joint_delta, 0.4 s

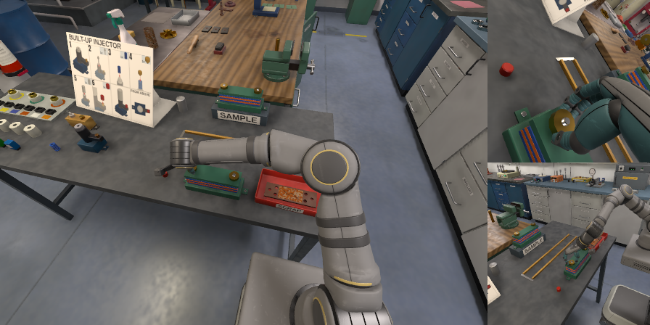R joints -13 51 67 91 -88 60 81, 374 439 90, -1 0 -100, 90 43 -1, 23, tips 9 21 104, 20 57 105, 4 57 105. Torso joints 532. Base. Head 13 52. Camera 12 176 647, 60 14 -79, 23 -97 0

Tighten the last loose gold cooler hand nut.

R464499480477501545560485t510525491i497483494m500492497 B500500500 E501500
